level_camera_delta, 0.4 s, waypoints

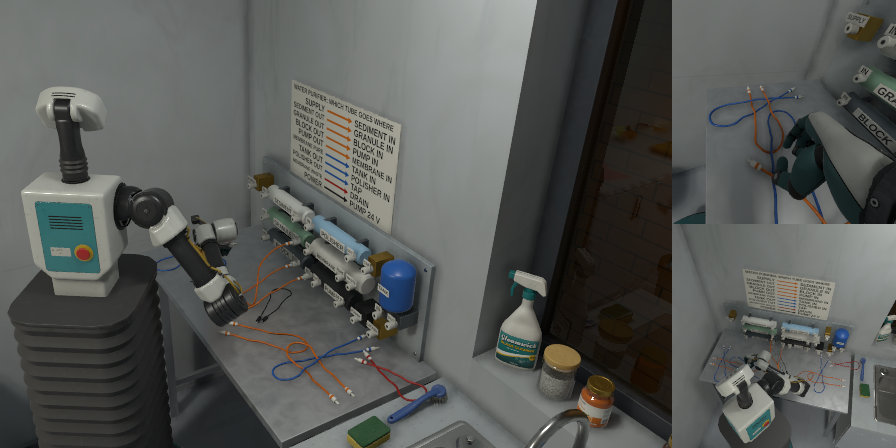R -394 1041 1822, -42 90 6, 13 0 99, 6, tips 17 32 106, 18 62 108, 6 43 75, -10 40 66, -21 39 59. Base. Camera 1970, 2 44 90, 100 -5 0

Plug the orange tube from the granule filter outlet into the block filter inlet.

R510556491500505500501t500500500i500500500m500500500r500500500l500500499 B500500500
